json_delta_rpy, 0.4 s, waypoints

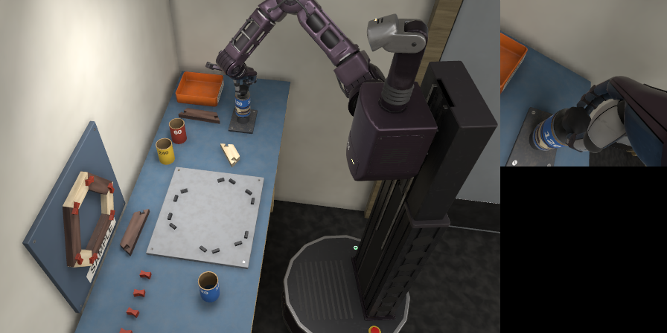R 404 -403 159, 0 0 -100, -52 -85 0, 36, tips 12 14 104, 20 63 105, 5 63 105, -9 34 55, -18 33 50. Base. Camera 432 793 1165, -3 -64 -77, -100 5 0

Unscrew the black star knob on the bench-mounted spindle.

{"arm": {"position": {"x": -0.5, "y": -0.9, "z": -0.3}, "rotation": {"roll": 0.0, "pitch": -0.4, "yaw": 22.0}, "grip": 0.22, "thumb": {"thumb_x": 2.0, "thumb_y": 22.1, "thumb_z": -5.5}, "index": {"index_x": -0.9, "index_y": -11.1, "index_z": -1.9}, "middle": {"middle_x": 0.0, "middle_y": -10.4, "middle_z": -2.9}, "ring": {"ring_x": 0.0, "ring_y": 0.0, "ring_z": -2.0}, "little": {"little_x": 0.5, "little_y": 0.0, "little_z": -1.5}}, "base": {"forward": 0.1, "left": -0.2, "turn_left": 0.0}}
